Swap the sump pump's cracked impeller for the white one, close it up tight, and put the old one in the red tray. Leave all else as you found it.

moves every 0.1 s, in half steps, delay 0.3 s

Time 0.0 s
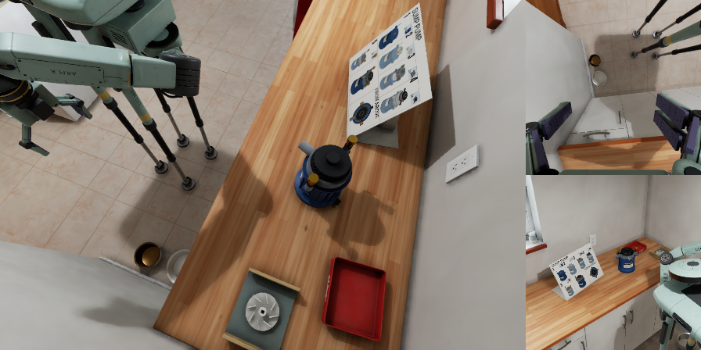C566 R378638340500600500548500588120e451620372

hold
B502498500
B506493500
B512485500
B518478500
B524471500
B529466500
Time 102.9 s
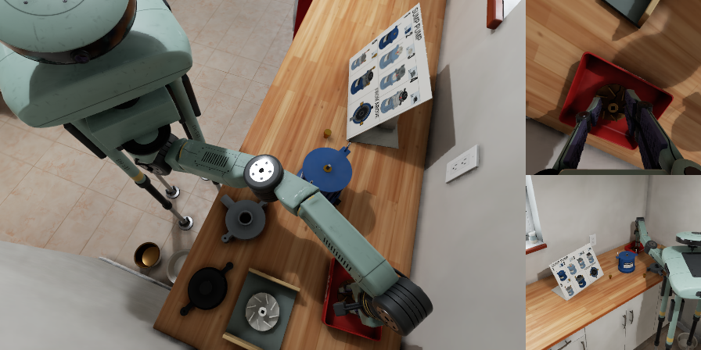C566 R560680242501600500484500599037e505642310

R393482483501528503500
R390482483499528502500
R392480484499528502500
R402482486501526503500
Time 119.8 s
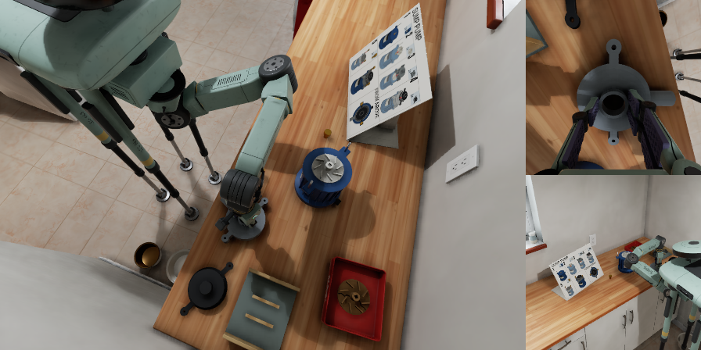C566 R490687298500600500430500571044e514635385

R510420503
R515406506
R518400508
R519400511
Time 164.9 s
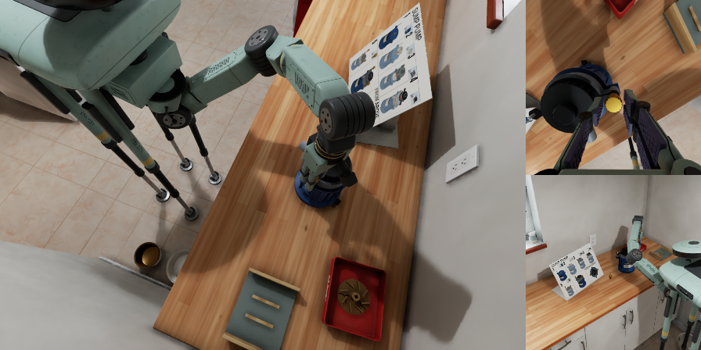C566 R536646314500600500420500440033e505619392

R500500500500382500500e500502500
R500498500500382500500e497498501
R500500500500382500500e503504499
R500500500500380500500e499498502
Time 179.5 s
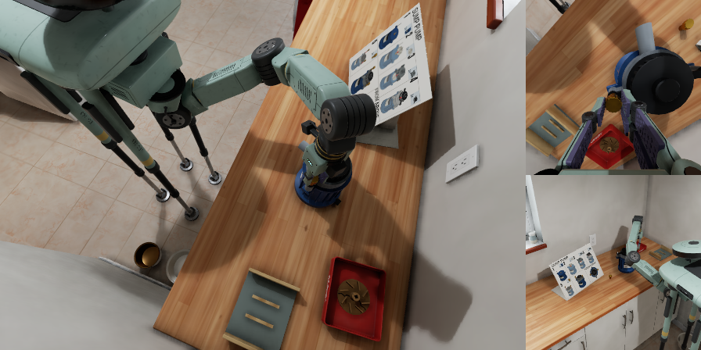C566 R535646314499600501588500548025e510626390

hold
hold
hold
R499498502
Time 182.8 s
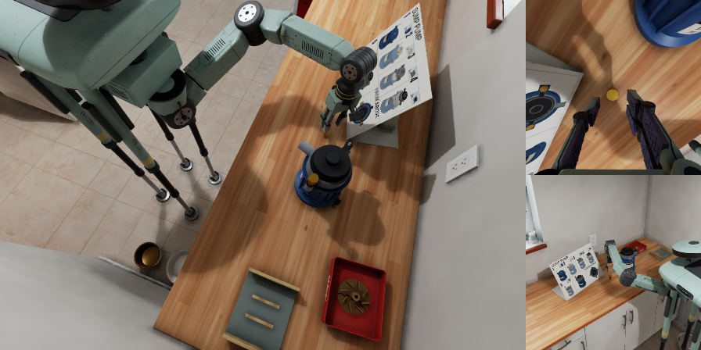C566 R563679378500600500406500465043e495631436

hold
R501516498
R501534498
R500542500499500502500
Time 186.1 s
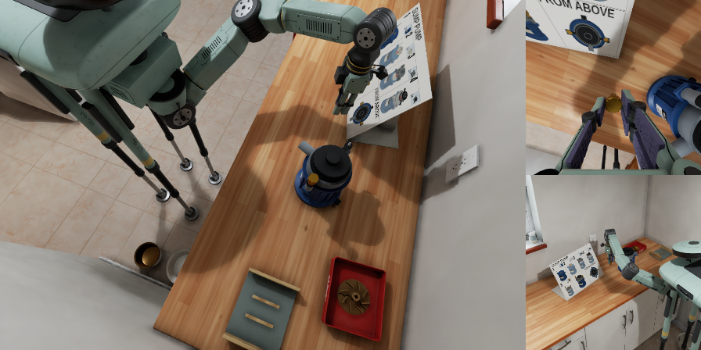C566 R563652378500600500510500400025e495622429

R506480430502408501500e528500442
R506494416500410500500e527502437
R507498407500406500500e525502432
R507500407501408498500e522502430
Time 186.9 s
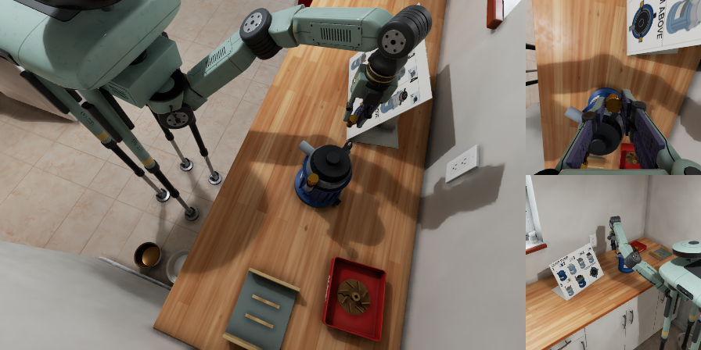C566 R565638353499600501599501486025e503617404

hold
hold
R499500502500500500500
hold
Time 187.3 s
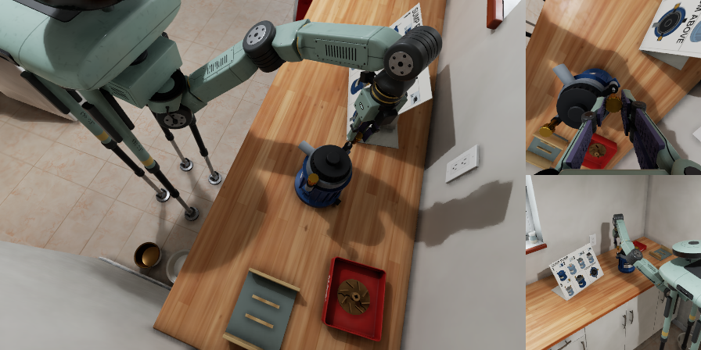C566 R566638342500600500597500525025e504618394

hold
R500502504
R498504508
R497504510
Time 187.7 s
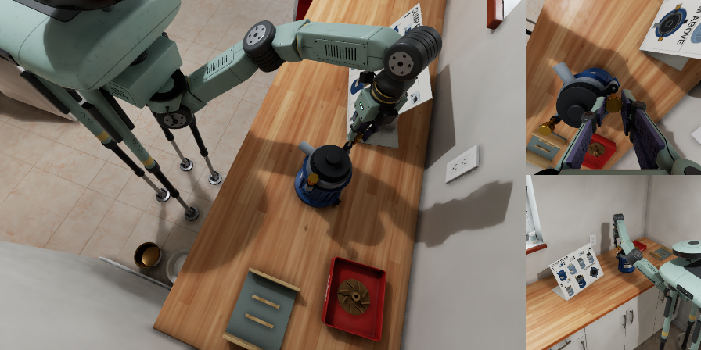C566 R565638342500600500597500526025e504618394

R498506508
R500508504
R501510503
R499510502
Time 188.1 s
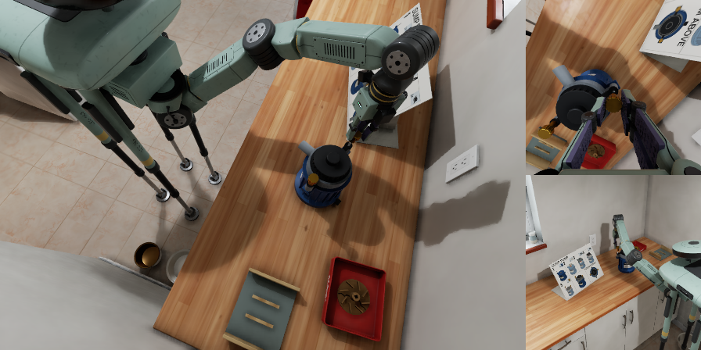C566 R565639343500600500597500526025e504618396

R500510500
R500510500
R500512500
R500512500
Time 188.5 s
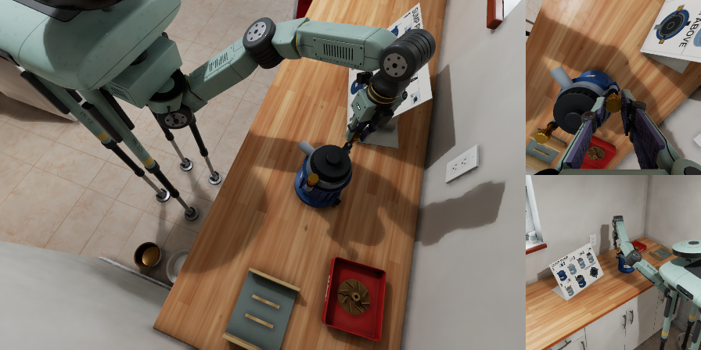C566 R565641344500600500597500526025e504618398

R500510500
R500510500
R500510500
hold
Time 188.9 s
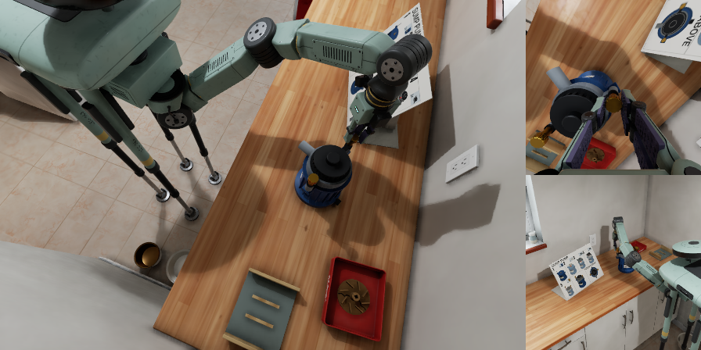C566 R565644344500600500597500526025e505619400

R500498500
hold
hold
hold
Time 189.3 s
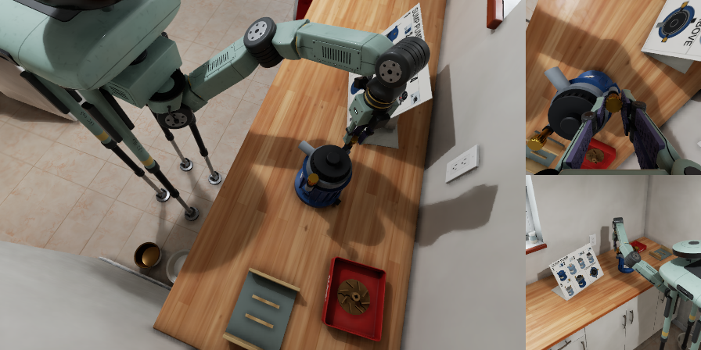C566 R565645344500600500597500526025e505620400

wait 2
R500496500500550500500
R500496500500600500500
R500496500500622500500
R498496499500624500500
R498496499500622500500
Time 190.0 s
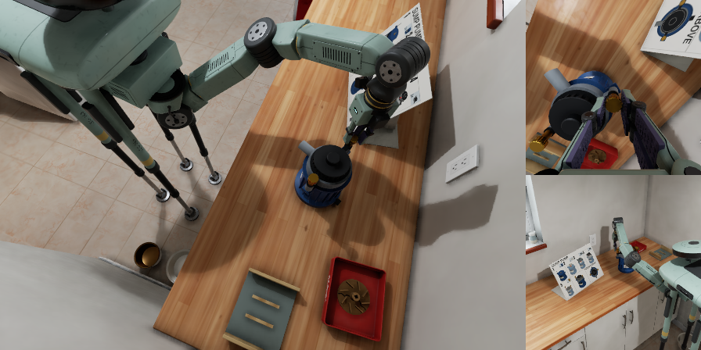C566 R565645344500600500599500514025e505620400

R498496499500620500500
R497496501500624500500
R497498501500626500500e504504500
R497498501500624500500
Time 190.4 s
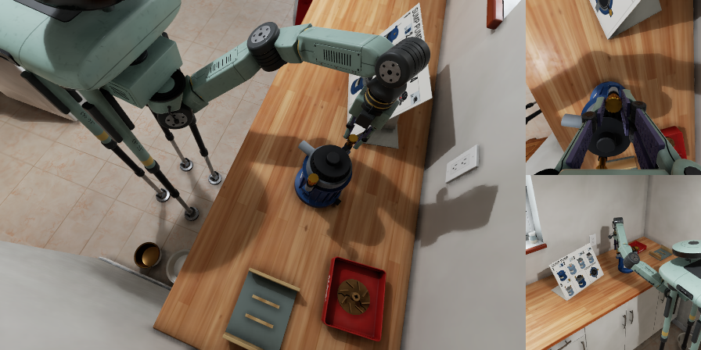C566 R565645344500600501574500433025e507623400

R497498501502622501500e498498499
R497498501502622501500
R497498501502622501500e498498499
R496498502502622501500
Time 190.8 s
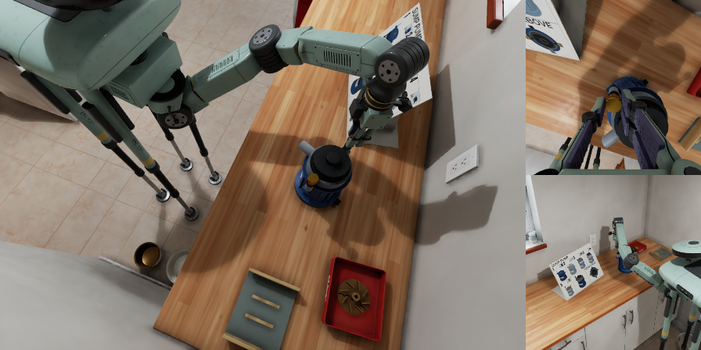C566 R565645344501600500493500400025e508625401

R496498502502622501500e498496499
R496498502502622501500
R498498503502624501500e498496499
R498498503502624501500
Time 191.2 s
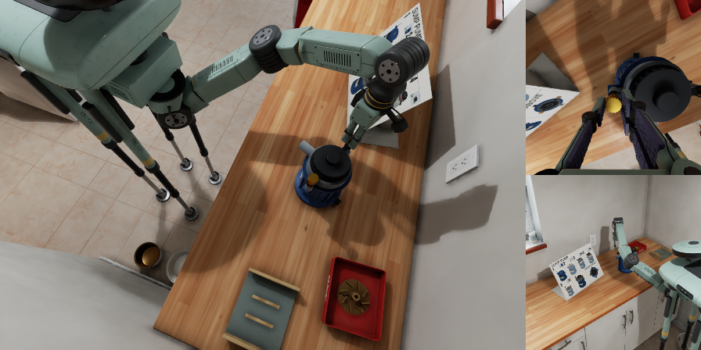C566 R565645343501600499418500443025e508625401

R498498503500620500500e498496499
R498498503500622500500
R498498503500624500500e498496499
R498498503500624500500e497494501
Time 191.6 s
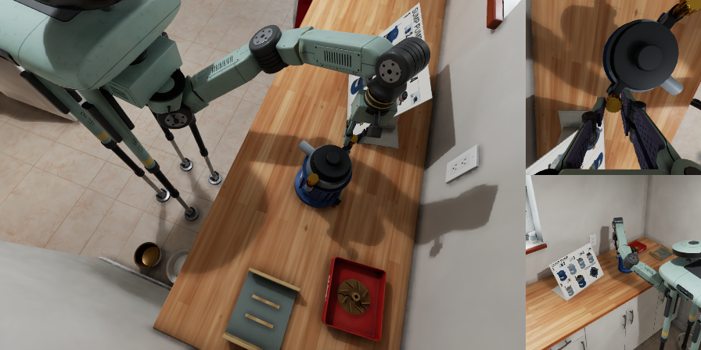C566 R565645343500600499404500528025e508625400

R501498503501622498500
R501498503501624498500e498496499
R501498503500616500510
R501498503500572500508
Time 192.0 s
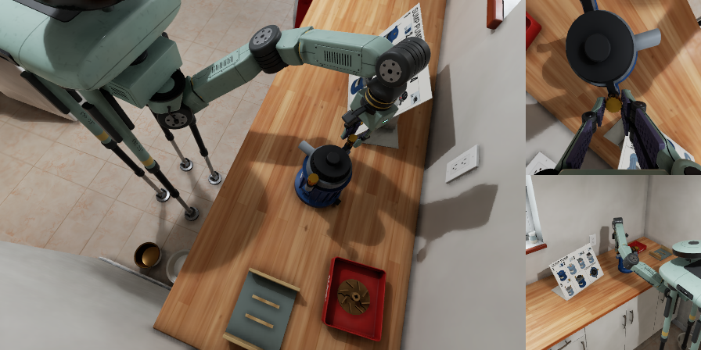C566 R565645343499600499460500592025e508624400

R501498503500528500500
R500500500
R500500500501492498500
R501500498501452498500e493488501
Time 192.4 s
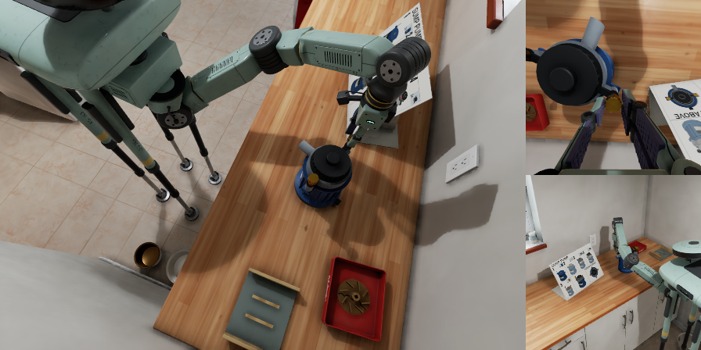C566 R565645344499600500534500594029e508625400

R500500500500408500500
R498500499499384502500
R500500500500378500500
R500500500500380500500
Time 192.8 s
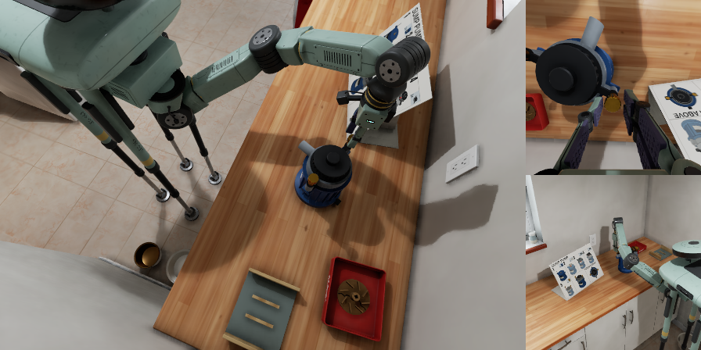C566 R565645344500600500524500597033e507624400

R500500500500382500500
R500500500500382500500
R500500500500382500500
R500500500500378500500
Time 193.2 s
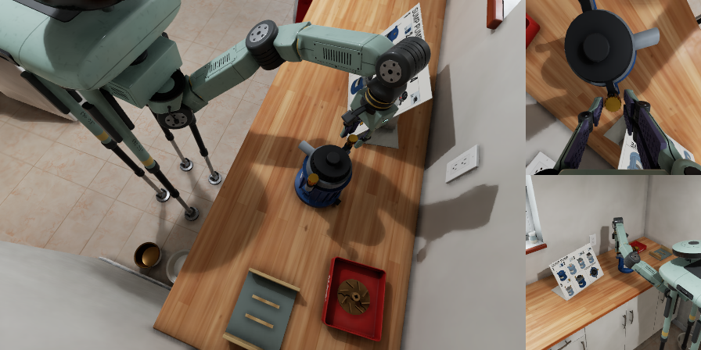C566 R565645344500600500442500582033e506621400

R500500500498380499500e496494502
R500498500498382499500e500500504
R502500501500382500500e501502503
R500500500500380500500e500500500
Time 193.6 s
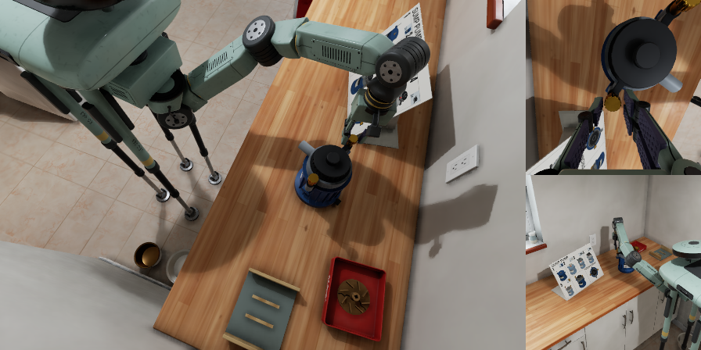C566 R565645344500600500400500509033e504618400

R498502499500380500500
R500500500500380500500e500500500
R499498502500378500500e503502499
R500500500500382500500e503502499
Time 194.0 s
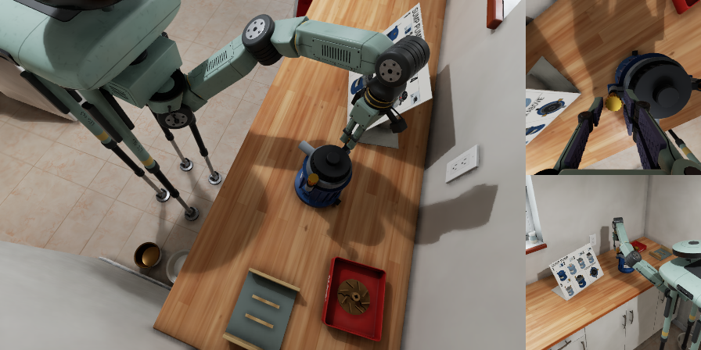C566 R565645344500600500428500431033e504618401

R500500500500380500500e501500498
R500500500500382500500e501500498
R500500500500382500500e501502498
R500500500500380500500
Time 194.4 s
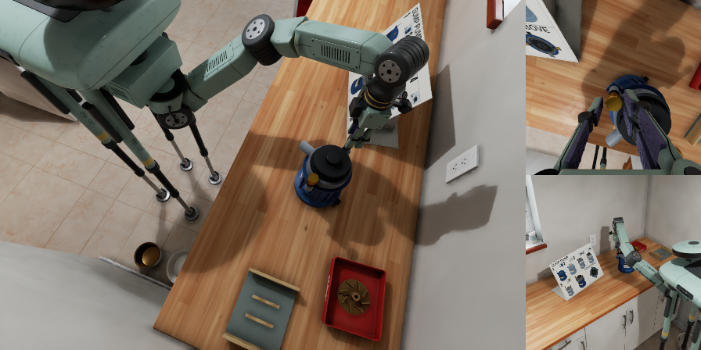C566 R565645344501600500508500400033e503618401

R500500500500380500500e498500499
R500500500500380500500e502504501
R500500500500386500488
R500500500500430500500e500500500
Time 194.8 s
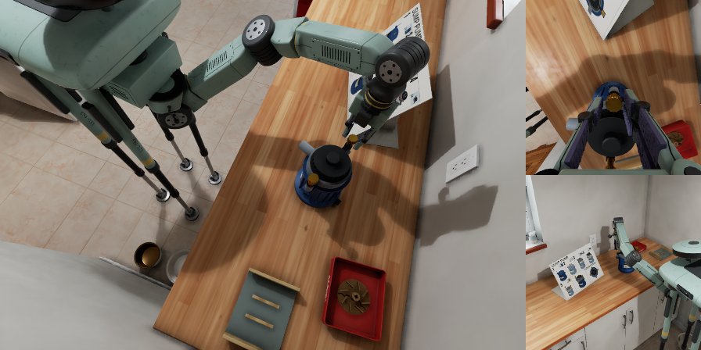C566 R565645344500600501580500441033e503618400

R498500499500472500500
hold
hold
hold
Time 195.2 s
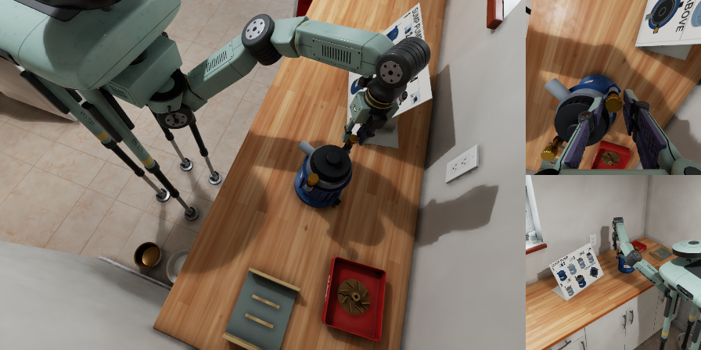C566 R565645344500600501600500509030e504617400

R500502500499510502494
R500502500499550502500
R498502499500592500500
R498502499500616500500
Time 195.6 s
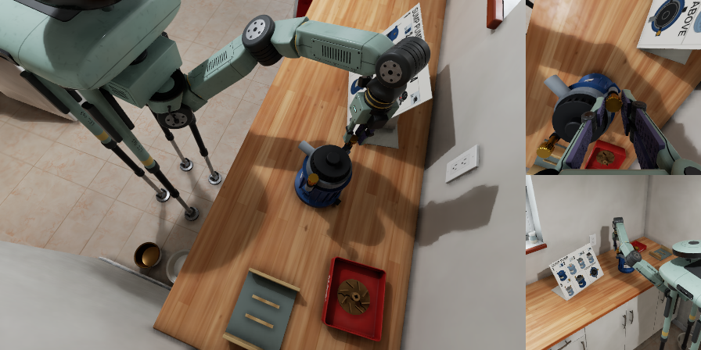C566 R565645344500600501599500512025e504618400

R498502499500620500500
R498502499500622500500
R497502501500620500500
R497502501501622503500
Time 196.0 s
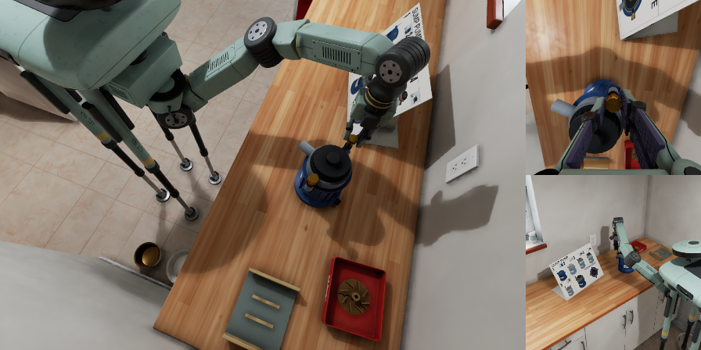C566 R565645344500600501591500459025e505620400

R497502501501622503500
R497502501502624501500
R497502501500622500500
R496502502502620501500e501502503
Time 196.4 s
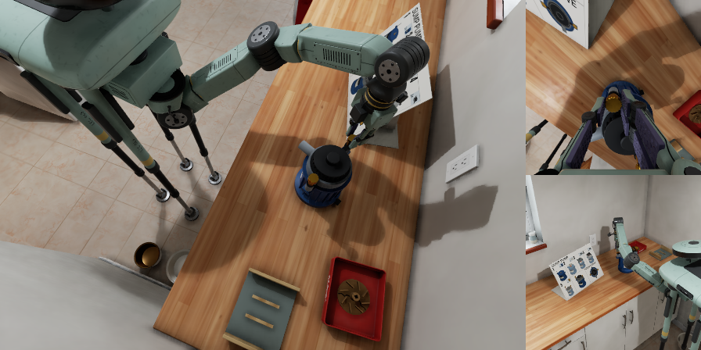C566 R565645344501600500529500404025e507623401

R496502502502622501500
R496502502502622501500e497498501
R498502503502622501500
R498502503502622501500e497498501
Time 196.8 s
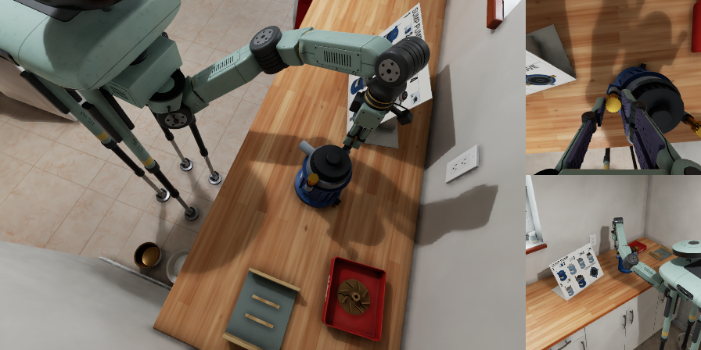C566 R565645343501600499445500416025e508625400

R498502503502620501500
R498502503502620501500e499498502
R498502503500622500500
R500502504501622498500e498496503
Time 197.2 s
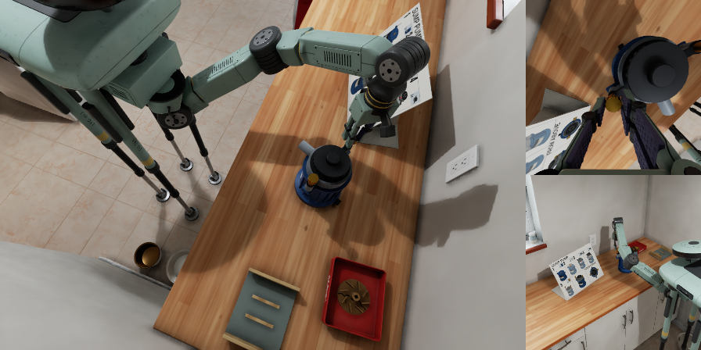C566 R565645343500600499401500489025e508625400

R501502503501622498500
R501502503500620500500e498498499
R501502503502618501500
R501502503501620498500e499496502
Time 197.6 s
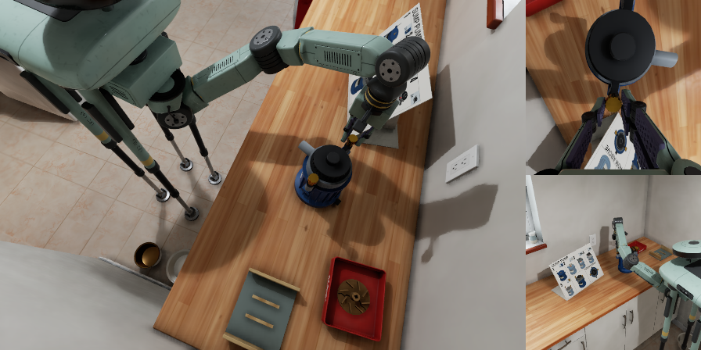C566 R565645343500600499427500569025e508625400

R501502503500612500500
R502502501500572500500
Re498496499
hold
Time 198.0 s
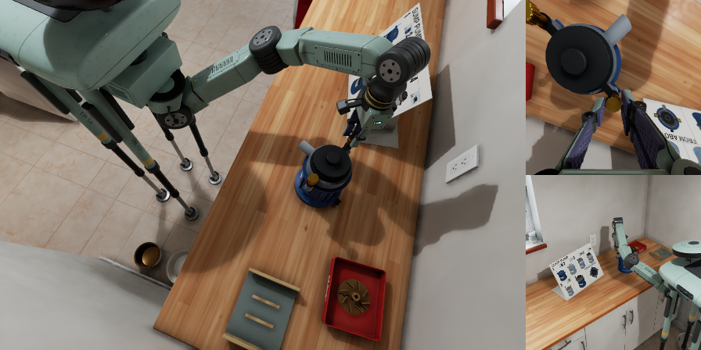C566 R565645344500600500505500600025e508625400

R502502501500500500500
hold
hold
R500502500500500500510
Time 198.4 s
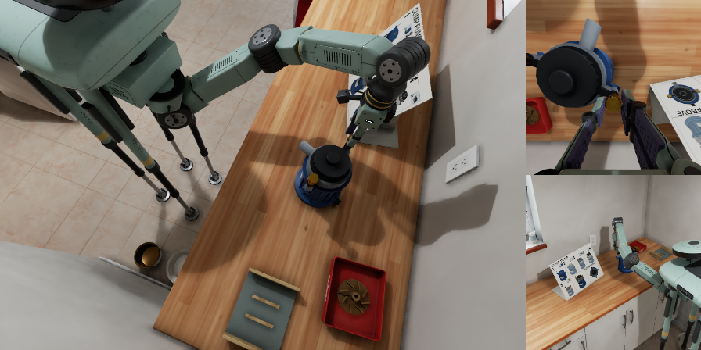C566 R565645344499600500536501593025e508624400

R500502500500500500507
hold
hold
R500498500500492500500
R500500500500452500500
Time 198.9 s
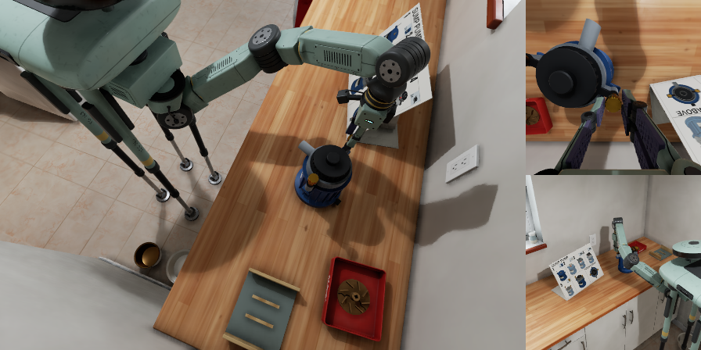C566 R565645344499600500537500593029e508624400

R500500500500408500500
R500500500500384500500
R500500500500380500500
R500500500500380500500
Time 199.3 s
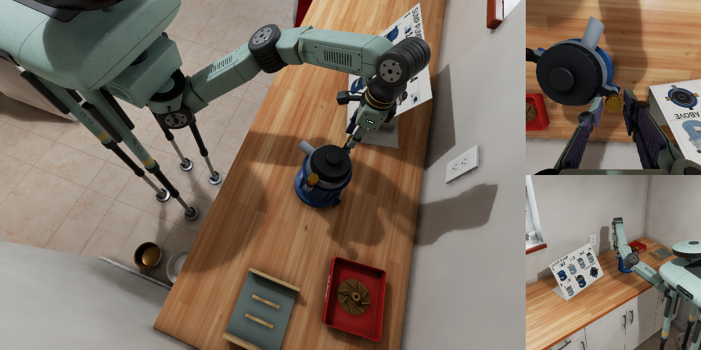C566 R565645344499600500524500597032e507624400

R500500500500382500500
R500500500500382500500
R500500500500380500500
R500498500500382500500
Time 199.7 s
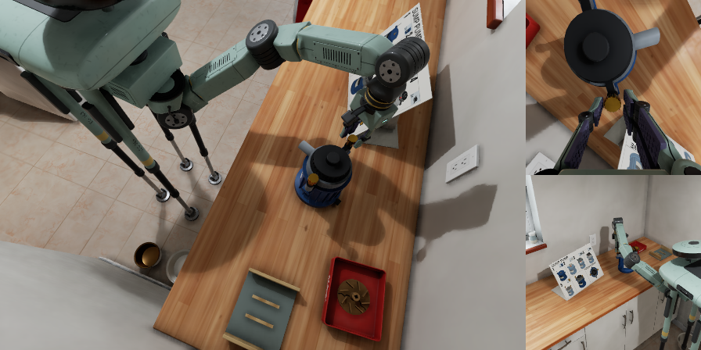C566 R565645344500600500442500582032e506621401

R500498500500380500500e496494500
R500500500500382500500
R500502500500380500500e501502503
R500500500500380500500e501504503
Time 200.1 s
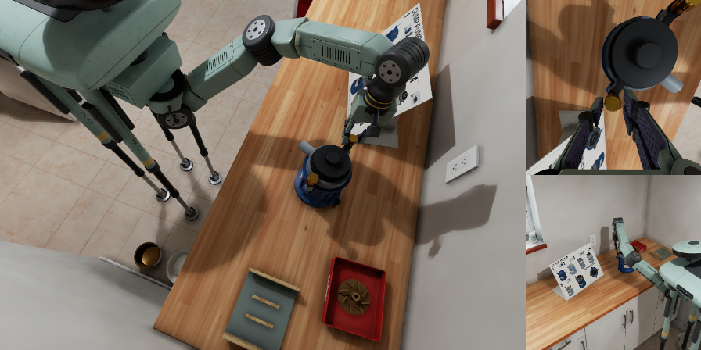C566 R565645344500600500400500509032e504618401

R500500500500380500500e502504501
R500500500500380500500e500500500
R500500500500378500500e500500500
R500500500500380500500e500500500
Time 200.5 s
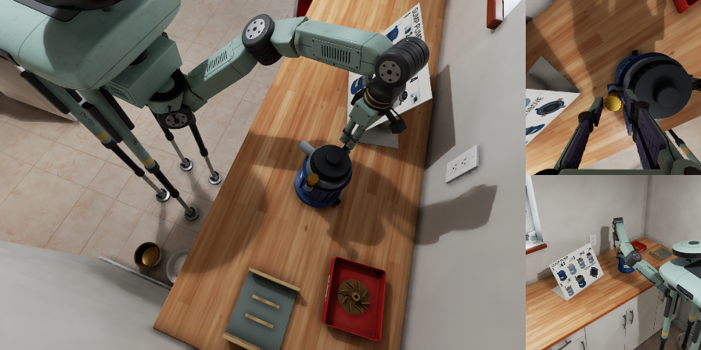C566 R565645344500600500428500431032e504618401

R500500500500378500500e500500500
R500500500500382500500e500500500
R500500500500382500500e501500498
R500500500500380500500e501500498
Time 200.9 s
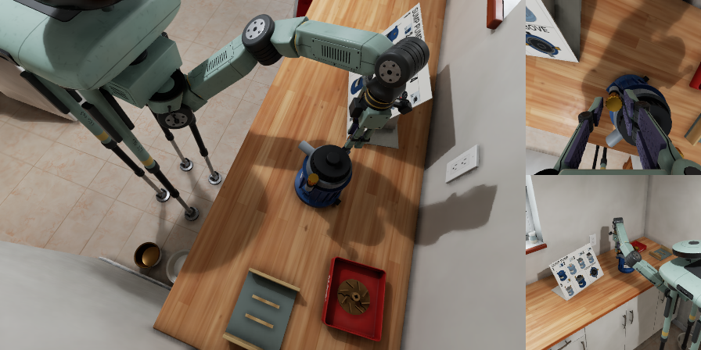C566 R565645344500600500508500400032e504618401

R500500500500380500500e501500498
R500500500500380500500e501500498
R500500500500388500488
R498500499500428500500e500500500
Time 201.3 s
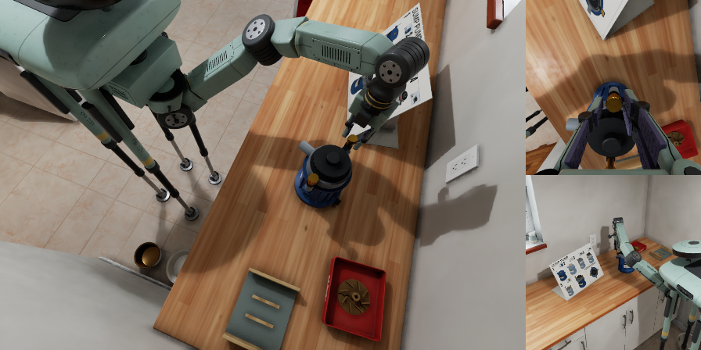C566 R565645344500600500580500440032e504618400

R500500500500472500500
hold
R500500500500500500500
hold
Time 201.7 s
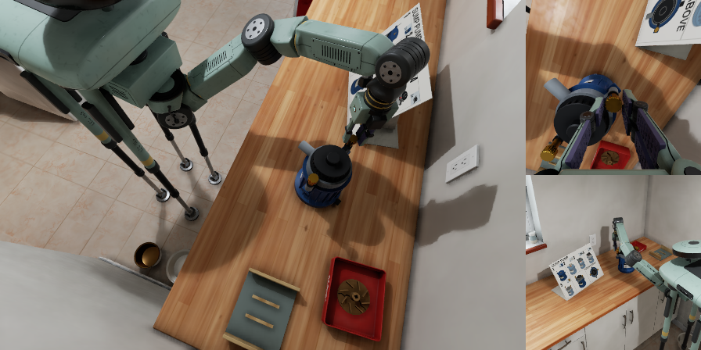C566 R565645344500600500600500510026e503617400

R500500500500508500500
R500500500500548500500
R500502500500592500500
R498502499500616500500
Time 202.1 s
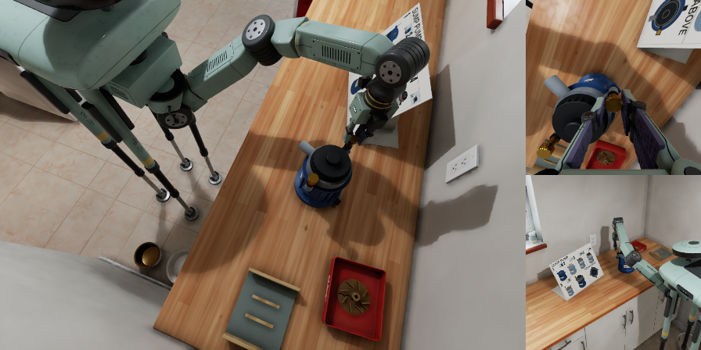C566 R565645344500600500599500512025e504618400

R498502499500620500500
R498502499500620500500
R497502501500620500500
R497502501502618501500
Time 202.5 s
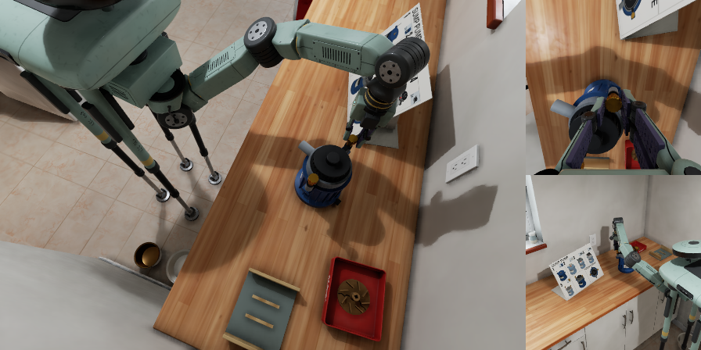C566 R565645344500600500591500458025e505620401

R497502501502622501500
R497502501501618503500
R497502501501620503500
R497502501501620503500e500504500
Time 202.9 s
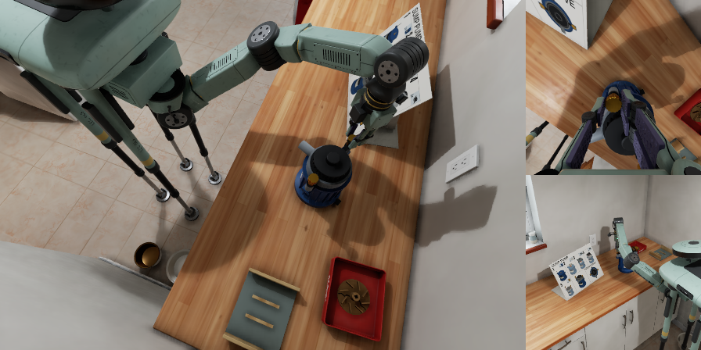C566 R565645344501600500527500404025e507623401

R497502501500622500500
R497502501500620500500e502500501
R498502503502618501500
R498502503502620501500e500498500
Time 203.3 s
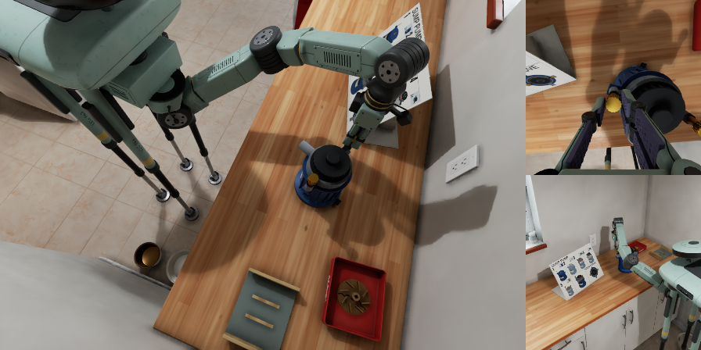C566 R565645344501600500444500417025e508625400

R498502503502620501500
R499502502502618501500e498496499
R499502502502618501500
R499502502502618501500e496496500
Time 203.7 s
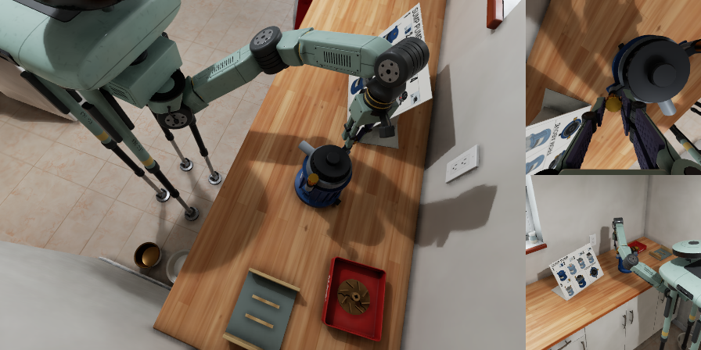C566 R565645343501600499401501489025e508625401

R499502502502620501500
R499502502502618501500e498498499
R499502502502622501500
R499502502502622501500e498498499
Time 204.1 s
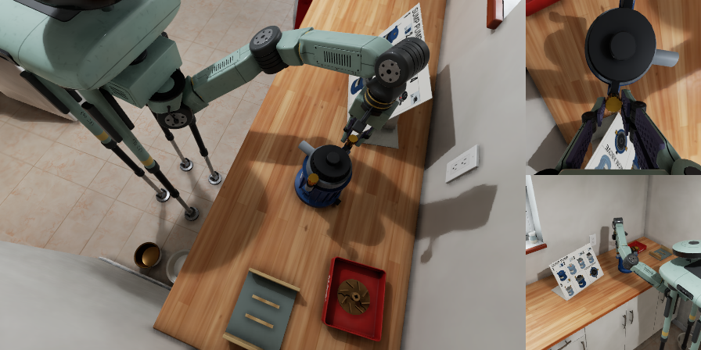C566 R565645343500600499427501569025e508625401

R499502502502612501510
R499502502500570500508
R499502502500526500500
hold
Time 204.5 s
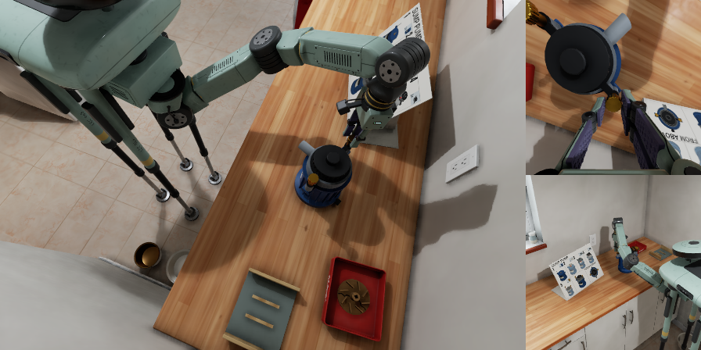C566 R565645344500600500506500600025e508625400

hold
hold
R502500501500492500500
R500500500500452500500e494488499
